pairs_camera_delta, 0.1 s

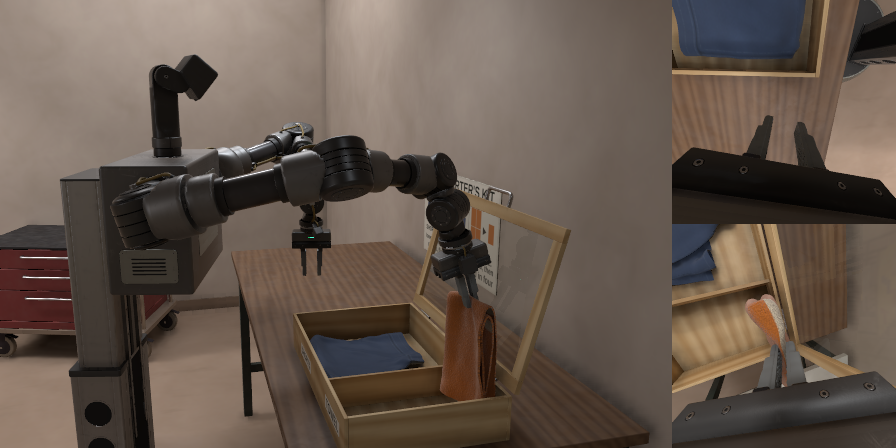R 287 163 1300, 28 92 27, 93 -33 16, 8. L -70 137 1767, 0 98 21, -100 1 -3, 31. Base. Camera 717, -1 -98 -22

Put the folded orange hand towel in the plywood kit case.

R: position x=-2 y=+20 z=+3 rotation rx=+0.2 ry=+0.2 rz=-0.8 grip=-4 | L: position x=+0 y=+0 z=+0 | base forward=+0 left=+0 turn_left=+0.0
